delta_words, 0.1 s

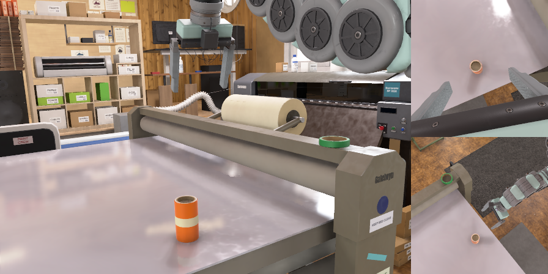R -14 32 820, -12 91 39, 94 -3 34, 110. Base. Camera 458, -1 19 98, 100 3 0

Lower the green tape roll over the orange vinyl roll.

R right 9 down 4 away 8 cw 1 B501499500
